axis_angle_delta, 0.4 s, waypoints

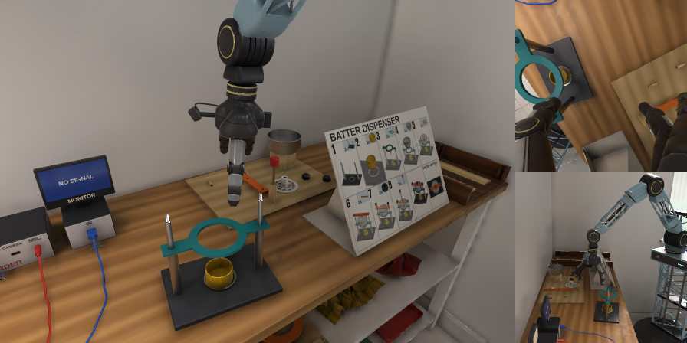R 731 -141 181, 7 6 -100, 41 -91 -3, 138, tips 0 -83 176, 30 124 157, 0 79 179, -30 124 157. Camera 465 406 520, 32 -82 -47, -93 -37 2

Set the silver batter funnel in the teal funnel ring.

position: 0.0 -9.5 0.9; rotation: 0.10 -0.42 -0.90 18.5; gripper: 12.9; thumb: 0.0 0.3 0.0; index: 0.0 0.0 0.1; middle: 0.0 -0.3 0.1; ring: 0.0 0.0 0.1
